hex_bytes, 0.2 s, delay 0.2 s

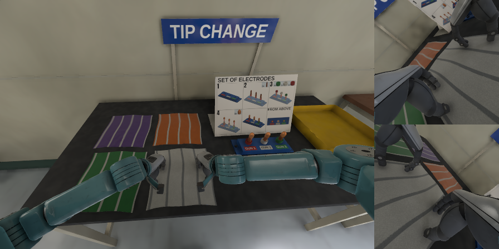R 67 523 276, 0 100 0, -33 0 94, 47, tips 14 14 125, 21 73 125, 4 79 126. L -115 523 266, 0 100 0, -23 0 -97, 47, tips 15 -14 125, 21 -74 125, 4 -78 125. Base. Head 0 43. Camera 538, 0 68 73, 100 0 0

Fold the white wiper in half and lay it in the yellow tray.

8008008008008008008C68008008008007D98008008008008008008008008008009CC7FD7DB7FB80080C801800800800800800800800800
